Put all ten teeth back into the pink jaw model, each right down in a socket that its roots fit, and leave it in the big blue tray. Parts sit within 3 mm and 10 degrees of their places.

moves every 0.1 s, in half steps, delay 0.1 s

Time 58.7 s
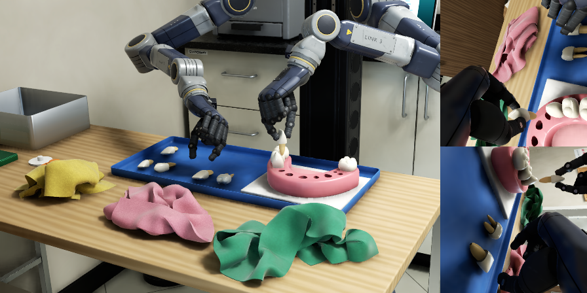C519 R483623590469575442582491444023t515520624i515574626m506544574r490540566l479540559e441584702 L526604566510597476594499534003t515466624i516441625m506455563r489457556l478458551e619578589

R501532502 L496538501501500498500
R501534502 L498544501501500498500
R502530501t500503500i500497500 L501540502
R501524502t500504499i500495499 L501534502
R501520504t500502500i500496500 L501530502
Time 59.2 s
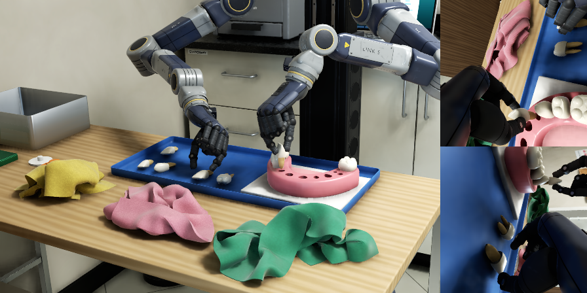C519 R483630590470575442583491445023t515521624i515573626m506544574r490540566l479540559e442587702 L525613566511597478594497534003t515466624i516441625m506455563r489457556l478458551e619583591

R501514502t500503500i500495500 L500524500
R501508502 L501520502e503506503
Rt500503500i500495500 L501514502
R501500502t500503500i500495500 L502508501t501491498i501508498
Rt499503500i500495500 Lt500497499i500503499
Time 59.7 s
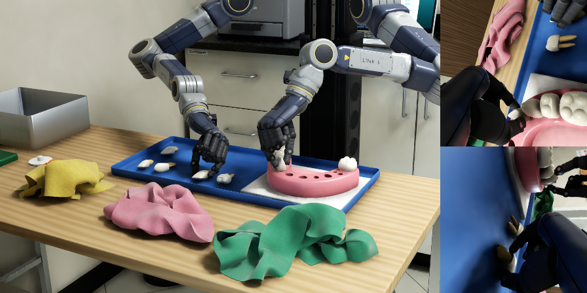C519 R483634590469575442583491445015t516525624i515567626m506544574r490540566l479540559e443589702 L525620566511597478594497534003t515466624i516441625m506455563r489457556l478458551e620586593

R501498502t499503500i500494500 L501494502t500501500i500499500
R501490502t500499500i500498499 L501482502t500502500i500498500
R501482502t501504499i501495498r500500499 L499470502t500499500i500501500
R502474501500498508500t501509498i501492497m500500497r500500497l500500498 L497462503506498498500t500501500i500499500
R505470503498496515500t501513497i501490497 L493458504513494496500t500506500i499494500m500500501r500501501l500500501
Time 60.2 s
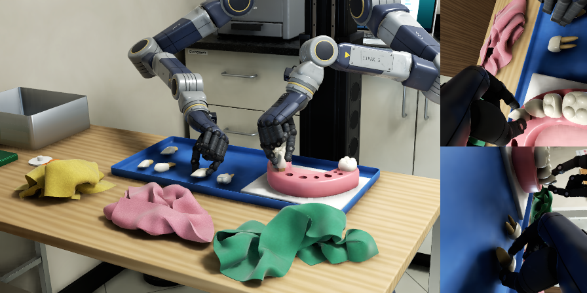C519 R483633590469575442583491445012t515526624i515562625m506544574r490540566l479540559e443588702 L525618566511597478594497534006t515468624i516439626m506455563r489457556l478458551e620585592

R510464505496496524500t501512497m500500497r500500497l501500497 L483456507521490492500t500509499i499490499m500501505r500502504l501502503
R511460509496496530500m500500497r500500497 L472452512528488490500t500506500i499493500m500501504r500501503l501503504
R514456513497494532500i502490497m500500497l501501498 L463452517534486488500m500501507r500501506l501502505e427448463
R516452514497494532500m500500497r500500497l500500498 L457454523534486488500m500500504l500501504
R521454517495494533500m500500497l500500498 L451456526534486488500m500499504r500500502l500500503
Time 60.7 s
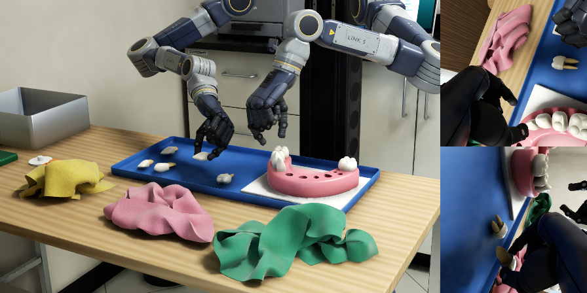C519 R485622591456565438585509449010t515528624i515562625m506544569r490540561l479540556e443587700 L520605569519598501590482540018t515476624i515431626m506456568r490459560l478461555e607575583

R524456518495494533500m500500497r500501497l500500498 L448462529534486488500m500500502r500500502
R527456521497494532500 L447466532532486489500m500500502r500500502l501500502
R527458521497496532500m500500497r500501498l500501498 L447472534532486489500m500500502
R529462523495496533500 L448476536534486488500m500500502r500500502
R532464524495494533500 L451482539534486488500m500500502e429480508
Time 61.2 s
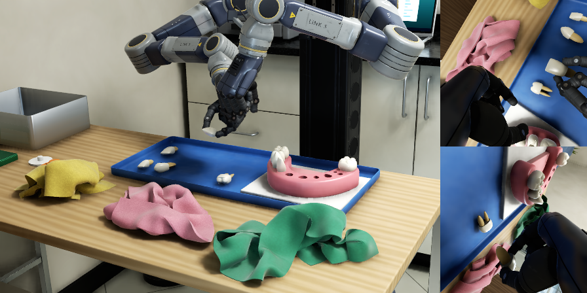C519 R490611595444549433583530452010t515528624i516562625m506544566r490541558l479540553e442583692 L507596576527591531582461542017t515476624i515431626m507456572r490459564l479461559e586566580

R529468523497494532500m500501499r500501499l500501499 L457490539532486489500r500501501e443486510
R525474522496494530500 L467496537531488491500
R521482517495496526500e507480465 L481504528527490492500
R516488512498498521500r499501499 L491508521521490494500
R508494506499498513500 L498506513512494497500
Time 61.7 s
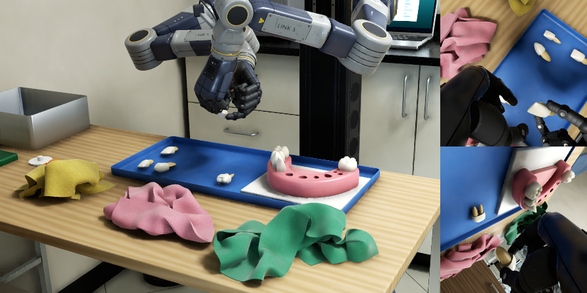C519 R497601601436526428572552454010t515528624i516562625m506545563r490542556l478542551e444578682 L495592588530572562571440536017t515476624i515431626m507457574r490460566l479461560e571564582

L502502506504498499500
hold
hold
L501506512503502503500
L503514524506502507500
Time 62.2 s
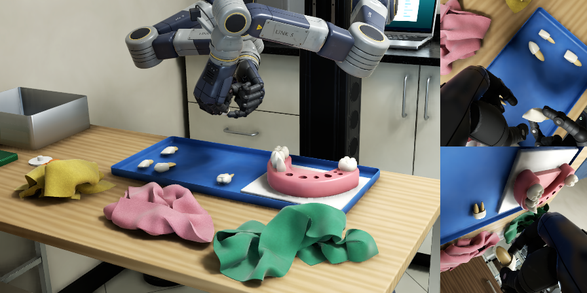C519 R498600602435522427569556455010t515528624i516562625m506545563r489543556l478542551e445576680 L495593590529568567569436534017t515476624i515431626m507457574r490460566l479461560e571565583

L506518527504502505500
L505514526t500499500i500502500
L504512522t500495499i501506499m500500499l500500499
L502508516t500496500i500504500m499500500l500499500
L501506512t500497499i500504499
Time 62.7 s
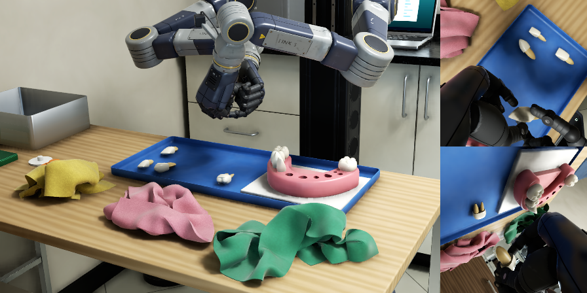C519 R498600602435522427569556455010t515528624i516562625m506545563r489543556l478542551e445576680 L496597596528567568572438531013t515473624i515434625m507457573r490460566l479461559e573571584

L502504508t501494499i501507498m500500498r500500498l500500499
L502502506t500500501i500502500m500500501r501500500l501500500
Rt502511497i501490497 Lt500497500i500504500m501500500r500500499l500500499
Lt500494498i501507498m500500497r500500497l500500498
Lt500497500i500502500m500500501r500500501l500500501
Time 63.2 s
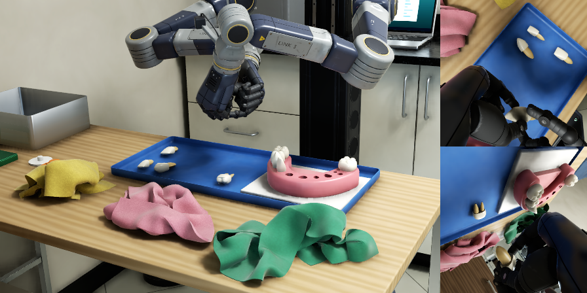C519 R498600602435522427569556455010t516528624i516562625m506545563r489543556l478542551e445576680 L495598597528567569572438532007t515469624i515439625m507457573r490460565l479461559e573572584

Lt500501500i500499500
Lt500497500i500503500m500500502r500500502l501500501
Lt500493498i501508498m500500497r500500498l500500498
Rt501508498i501492498 Lt501490497i502510497r500500497l501500497
R503498503t500503499i500497499 Lm500500497r500500497
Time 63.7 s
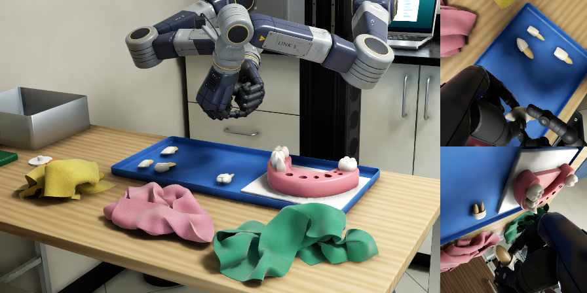C519 R498600602435522427569556455010t516528624i516562625m506545563r489543556l478542551e445576680 L495598597528567569572438531004t515467624i516440625m506457572r490460564l479461558e573572584

R506498507t500499500i500501500 L502498499t501490498i502510497m500500497r500500497l501499497
R510498514t500498500i500502500 L500492494i501510497m500500497r500500497
R512498520499500498500t500499500i501500500 L499486484m500500497r500500497l500500498
R505502526500502494500t500496500i500505500m500500502r500499502l500499501 L504478478492500502500t501490497m500500497r500500497l500500498
R496506530502504485500t499493500i499510500m500498504r500499504l501498503 L509472473484500502500
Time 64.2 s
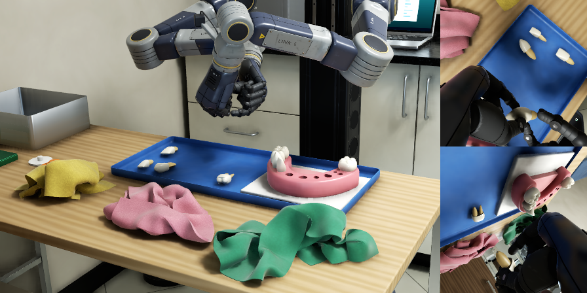C519 R500600605435523428570555455013t516527624i516564625m506545563r489543556l478542551e445577680 L495596594528568568572438532003t516467624i516441625m507457568r490460560l479460554e573570584

R476510524502506477500i499509500m500497506l501498506 L521468465474500503500m500500497r500499498l500499498
R452516516502508470500m500499507r500499506l500500504 L535470457468500503500e535468484
R439520505503508468500m500500506l500500502 L546476451464498504500e549474484
R435522500505508467500t500499501m500501505r500499505l500500502 L552482450464498504500m500499498r499499499l500499499e554480487
R432524495505508467500r500500502 L558490448464500504500e562490491
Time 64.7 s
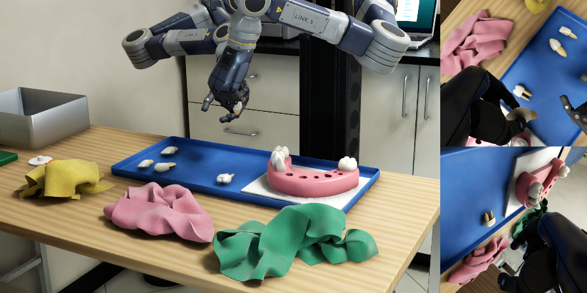C519 R489605609439541433579538451023t515520624i515573625m506543572r490541563l478540556e440581698 L504590582525585547573452548003t516467624i516441625m507456564r491459558l479459552e581564580

R431524493503508468500r500500502 L560496449464500504500e565494494
R431526493503508468500l501500501 L561504451464500504500m500499500r500499499
R433528492503508466500 L562510453463500502500
R435530491503508466500l501500501 L560522456465500502500
R439532490503508468500 L555530461466500504500
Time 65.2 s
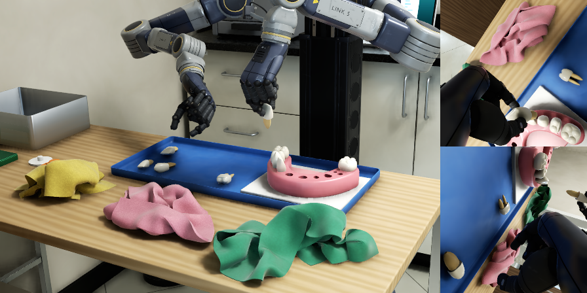C519 R473613607448559438583517447024t515519625i515574625m506543574r490540566l479540558e437577717 L518591568523596519574471560004t516467624i516440625m507455563r490458556l478458551e599563579

R447532490503508468500l500499501 L546540470464500504500e563526517
R457532494503508468500 L534544480464500504500e555528519
R470528496502506472500 L521538492470500502500e536526517
R483522499502506479500 L509528502478500502500e520520511
R496512499501504487500e498496494 L503514503488500501500
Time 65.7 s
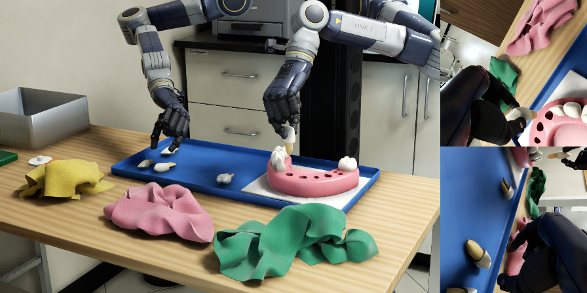C519 R459622604465575444580493440024t515519625i515574625m506543574r490540566l478539560e434567720 L529602560519597486575495566004t516467624i516440625m507455563r490458556l478458551e614570584

Re499496496
L501500502
R503498503 L501500502
hold
R502500501 L501502502
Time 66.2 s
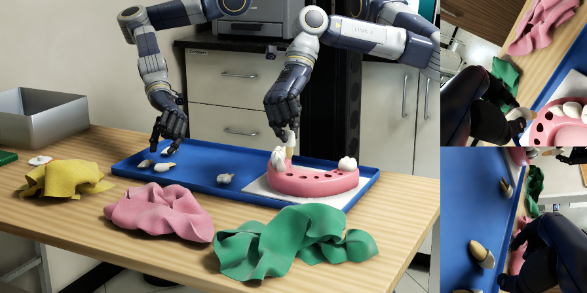C519 R459624604467576445579490439024t515519625i515574625m506543574r490540566l478539560e434567719 L529603560519597482575497566004t516467624i516440625m507455563r490458556l478458551e616571585

R502516501502498501500 L500520500504500499500
R502530501502496501500 L499538498510500499500
R502532501 L499546498
R502530501t500501500 L500542500504500499500
R503524503t500506499i500495499m500500499r500500499l501500499 L501536502
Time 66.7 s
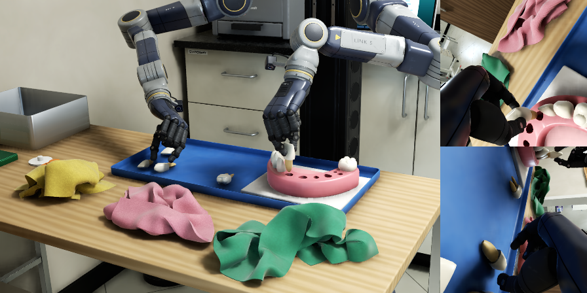C519 R459630604468577445580491441024t515519625i515574625m506543574r490540566l478539560e434570719 L529611559520597487575494566004t516467624i516440625m507455563r490458556l478458551e616575586

R501518502t500504500i500497500m499500500r501500500l501500500 L501532504
R501512502t500505500i500496500 L502526501
R502508501t500504500i500497500m500500501 L502520501e503506503
Rt500505500i500496500 L500514500e502500499
Rt500504500i500496500r499500500 L500508500t500492498i501507498r500499500
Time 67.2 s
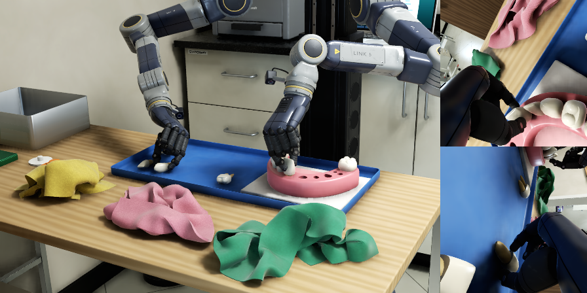C519 R459634604467577445580491441015t515526624i515569625m506543574r491540566l479539559e436573719 L529619560520597488575493566004t516467624i516441625m507455563r490458556l478458551e616579588

Rt500504500i500496500 Lt500497499i500502499
Rt500504500i500496500 L502496501t500501500i500499500r500501500
R502490501t500501500i500499500 L502484501t501502500i500498500r500501500
R502482501500498500500t500504499i500495499m500500499r500500499l500500499 L501470502t500501500i500499500
R502474501498494499500t500509497i501491497m500500497r500500497l500500498 L501468502501506504500t500501500i500499500
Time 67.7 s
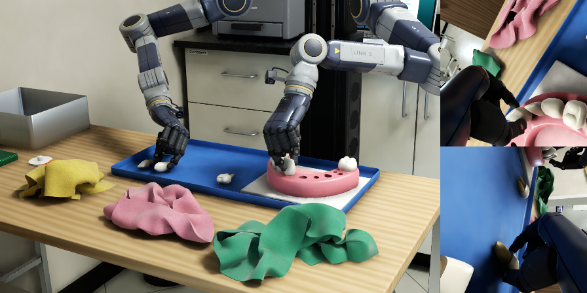C519 R459633605468577445580491441011t515529625i515566626m506543574r490540566l479539559e435573719 L529618559520597488575493566007t516469624i516439625m507455563r490458556l478458551e616579588

R505470503495490495500t501511497i502489497l501500497 L503474503505510509500t500508500i500492500m500502503r500500503l500501501
R514466504494484493500m500500497r500500497 L504474505509516516500t500510500i500490500m500501503r500501504l500502505
R522462504491480492500t501512497i501489497m500500497r500500497l501501497e515534515 L503470510512524521500i499491500m500501507l500501504
R532460503489478491500m500500497e515534510 L503468512515526523500m500500506r500501506l500501503
R538462504488478489500m500500497r500500497l500500498 L502470514515526523500m499500506l500500502
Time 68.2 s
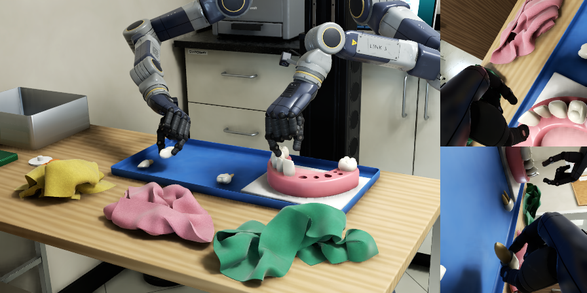C519 R463624605480575437587484453009t515530624i515565625m506543570r490540562l479539555e437577722 L528610561506600493584499554021t515478624i515429625m507456568r490459560l478460555e622579590

R540466503491478490500m500500497r500501497l500500498 L501470518515526523500m499500504r500500504
R540470503491478490500 L500472521515526525500r500500502l501500502
R545472504489476491500m500500497r500501497l500501498 L500474523515526525500m500500502
R547474503489476491500 L499476525515526523500l500500502
R549476503491478490500e510520485 L499480527517526522500
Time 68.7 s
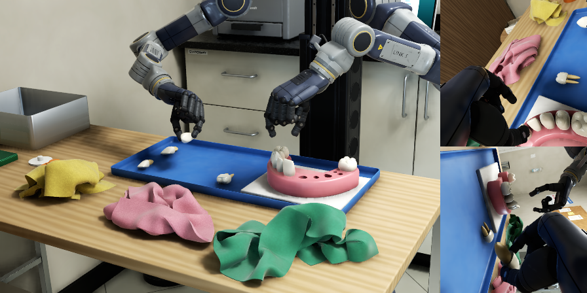C519 R475615605501569428593472475009t515530624i515565625m507543565r490541558l479540552e442586723 L527602567484598508594513533022t515479624i515427625m506457574r490460566l479460558e627584596

R549478503491478490500m500501498r500501499l500501499e507516481 L498482528517526522500
R547480503491478490500e509520481 L498482528515526523500l501501501
R547480503491478490500e510522478 L498484528515526523500
R549480503489478491500m500501499r499501499e512520476 L496486530515526523500
R549482503488478489500e511518474 L496488530515526523500
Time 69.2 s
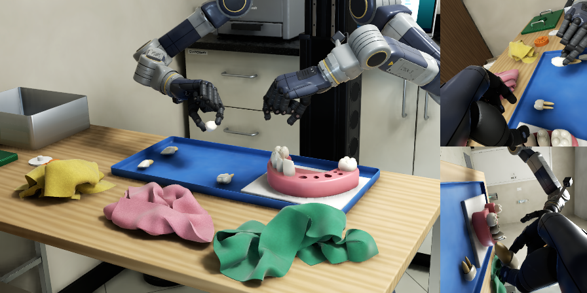C519 R489609605523562425592462497009t515530624i515565625m507544563r490542556l478541551e444592719 L526597574467590528595530512022t515479624i515427625m506457574r490460566l479461560e626591600

R551482502490478488500 L494490531515526523500
R551482502491478490500 L494490531515526523500
R551484502489478491500 L495492533515526523500
R549484503489478491500 L495494533515526523500
R551486502491476490500e509508464 L493498533515526523500
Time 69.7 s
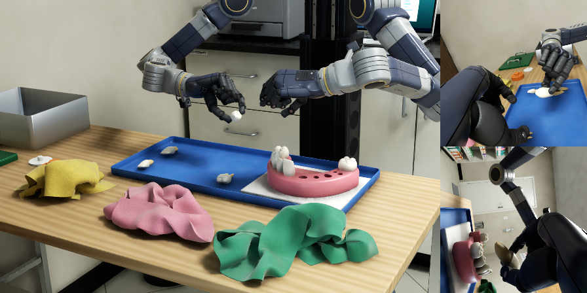C519 R504604606544551426587454520010t515530624i515565625m507545562r489542556l478541551e448596712 L524594583458577548586550495022t515479624i515427625m506457574r490460566l479461560e620598602

R550486500491478490500e507504460 L493500533517526522500
R546488501489478491500 L494502531517526522500
R538490502489478491500 L495504524515524523500
R530492502491482492500 L495506518512522520500e476504495
R520494503494486493500 L498506513508518514500
